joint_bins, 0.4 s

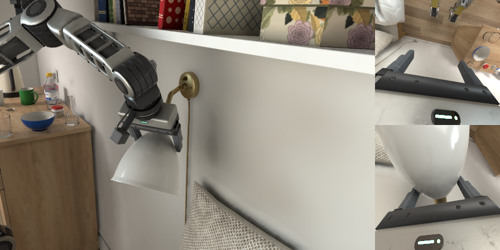R joints 126 21 112 72 75 88 61, 437 -546 1096, 45 33 -83, -58 82 1, 91. L joints 152 5 -99 79 -29 99 -105, 277 -41 1309, 0 0 -100, 0 100 0, 110. Torso joints 438. Camera 107 -1063 1369, 59 73 -35, 79 -61 5

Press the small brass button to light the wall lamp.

129 127 128 130 129 127 127 255 128 128 128 128 128 128 128 255 128
